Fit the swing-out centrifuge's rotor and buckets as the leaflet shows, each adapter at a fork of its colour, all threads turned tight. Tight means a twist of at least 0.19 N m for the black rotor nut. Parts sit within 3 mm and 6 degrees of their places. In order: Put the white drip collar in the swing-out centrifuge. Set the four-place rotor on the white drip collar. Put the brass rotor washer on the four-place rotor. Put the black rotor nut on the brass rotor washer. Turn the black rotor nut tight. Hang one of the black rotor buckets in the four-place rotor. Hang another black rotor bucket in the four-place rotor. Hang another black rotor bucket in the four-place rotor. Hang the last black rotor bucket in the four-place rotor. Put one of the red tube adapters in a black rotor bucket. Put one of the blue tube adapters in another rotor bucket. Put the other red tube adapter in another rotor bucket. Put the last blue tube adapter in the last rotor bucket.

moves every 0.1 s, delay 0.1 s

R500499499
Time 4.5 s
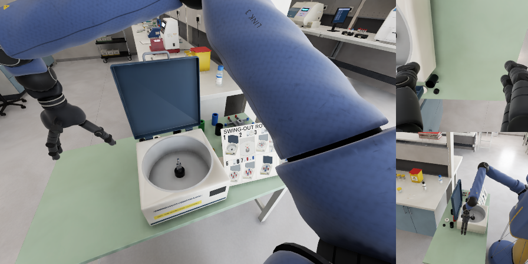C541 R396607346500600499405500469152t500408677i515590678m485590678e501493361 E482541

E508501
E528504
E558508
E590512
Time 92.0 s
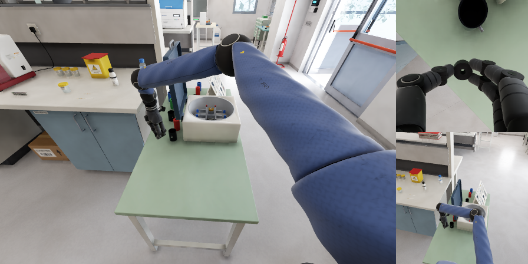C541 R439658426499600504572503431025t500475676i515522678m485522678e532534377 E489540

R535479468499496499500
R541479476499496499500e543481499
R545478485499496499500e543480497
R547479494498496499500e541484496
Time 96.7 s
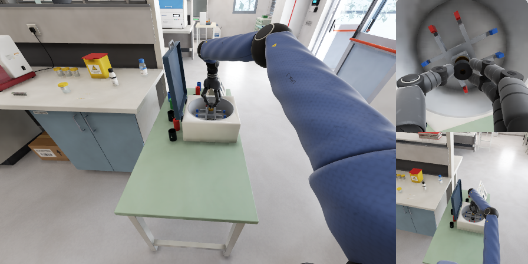C541 R521638482501600499585499447025t500475676i515522678m485522678e556529378 E489540

R500504498
R500504498
R499504498
R499504498
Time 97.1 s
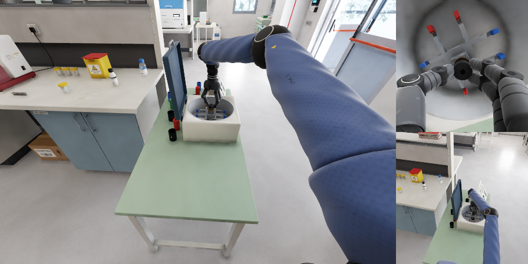C541 R521640482501600499585499447025t500475676i515522678m485522678e556530378 E489540

R500502498
R500500498
hold
hold
R500500498500511500500
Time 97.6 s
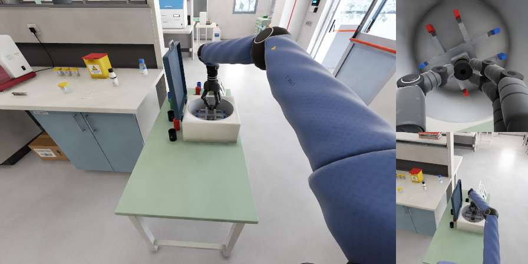C541 R521641482501600499585499447024t500475676i515522678m485522678e556531379 E489540

R500500499500525500500
R500500499501538500500
R501500498501549500500
R501500498500554500500
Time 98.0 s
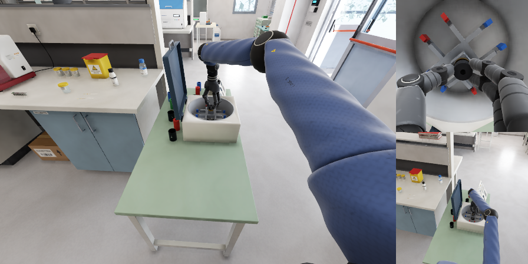C541 R521641483501600499563499422025t500475676i515522678m485523678e557534379 E489540

R501500498500554500500
R501500498500553500500
R501500497500553500500
R501500497500551500500
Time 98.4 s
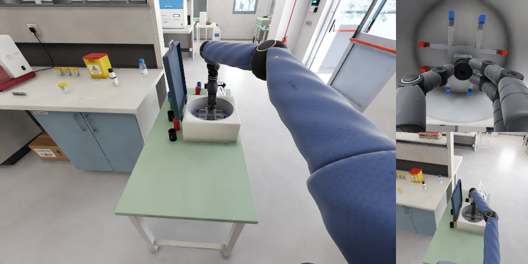C541 R521641483500600499488499401025t500475676i515522678m485523678e558540380 E489540

R501500497501550500500
R501500496501549500500e498510501
R501500496500548500500e494509501
R500500496500548500500e494507501
